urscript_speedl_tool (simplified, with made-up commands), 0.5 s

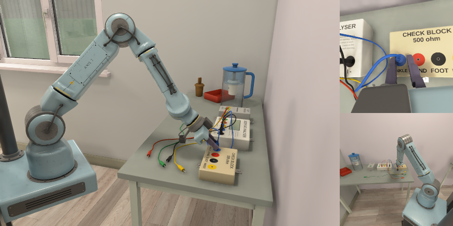R 167 424 825, 70 70 -12, -16 0 -99, 21. Base. Camera 1268, 0 35 94, 100 0 0

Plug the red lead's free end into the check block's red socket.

speedl(in_tool([0.000, -0.003, -0.034, 0.00, -0.03, -0.03]), a=5)
rq_move(181)
set_base([0.000, 0.000, 0.000])
